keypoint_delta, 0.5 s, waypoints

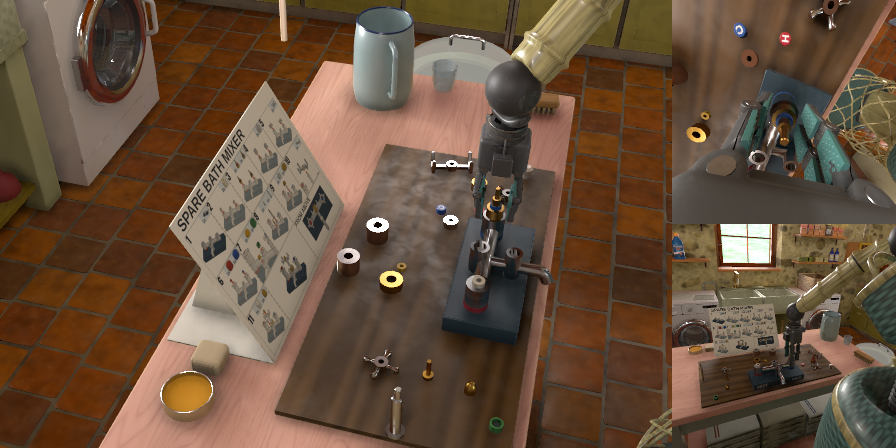R 274 947 1147, 0 100 0, 98 0 -21, 41. Base. Camera 1925, 0 65 76, 100 0 0

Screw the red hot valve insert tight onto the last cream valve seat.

R500459500499500480501500521 B500500501
